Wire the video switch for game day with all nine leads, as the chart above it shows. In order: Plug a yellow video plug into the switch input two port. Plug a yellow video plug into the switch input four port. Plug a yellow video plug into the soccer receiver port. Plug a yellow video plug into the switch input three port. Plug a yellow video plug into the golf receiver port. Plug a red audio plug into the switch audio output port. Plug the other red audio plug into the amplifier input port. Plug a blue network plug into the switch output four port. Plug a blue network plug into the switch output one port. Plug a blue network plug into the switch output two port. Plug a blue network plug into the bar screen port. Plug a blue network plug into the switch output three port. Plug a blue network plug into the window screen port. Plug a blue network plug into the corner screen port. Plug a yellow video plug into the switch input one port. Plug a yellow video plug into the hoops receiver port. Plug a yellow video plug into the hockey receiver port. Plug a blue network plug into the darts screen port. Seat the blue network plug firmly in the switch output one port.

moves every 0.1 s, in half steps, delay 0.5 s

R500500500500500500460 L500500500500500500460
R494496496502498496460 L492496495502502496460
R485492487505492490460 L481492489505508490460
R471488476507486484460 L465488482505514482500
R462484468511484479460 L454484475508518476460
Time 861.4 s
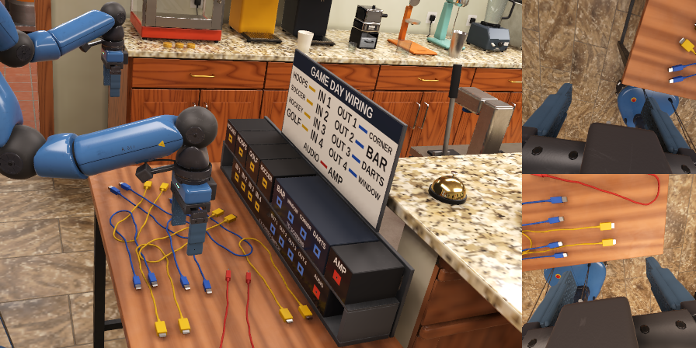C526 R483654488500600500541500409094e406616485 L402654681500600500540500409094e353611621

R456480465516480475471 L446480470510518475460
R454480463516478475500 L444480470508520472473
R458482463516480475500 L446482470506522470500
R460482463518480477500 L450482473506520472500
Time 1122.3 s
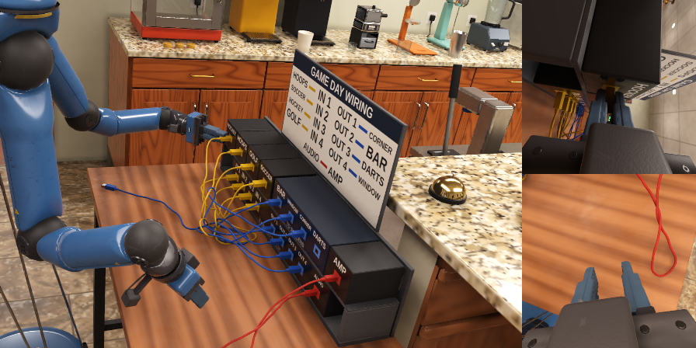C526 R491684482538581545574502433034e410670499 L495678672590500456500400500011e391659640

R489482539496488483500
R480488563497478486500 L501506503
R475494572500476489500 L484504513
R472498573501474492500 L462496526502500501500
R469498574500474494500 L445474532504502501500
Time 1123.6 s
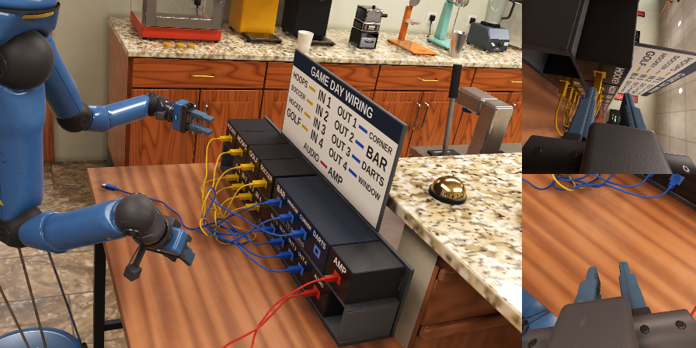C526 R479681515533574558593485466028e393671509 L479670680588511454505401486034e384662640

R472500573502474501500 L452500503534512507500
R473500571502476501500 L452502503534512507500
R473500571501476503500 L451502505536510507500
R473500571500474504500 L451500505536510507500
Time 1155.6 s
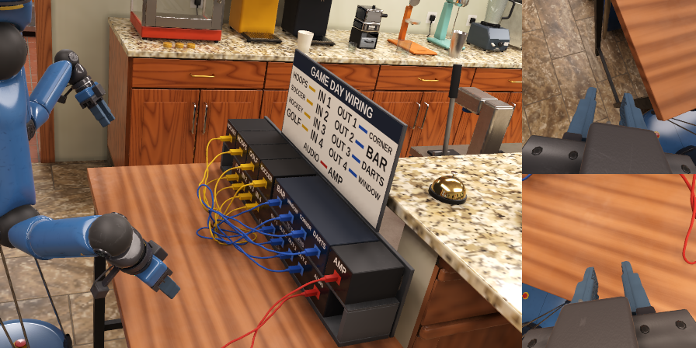C526 R476686490541579545574500433034e393670507 L398687694560579493488500401034e349670625

hold
hold
hold
hold
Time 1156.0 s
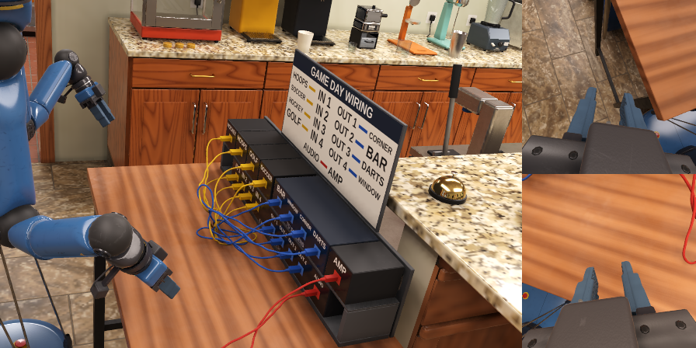C526 R476686490541579545574500433034e393670507 L398687694560579493488500401034e349670625

done
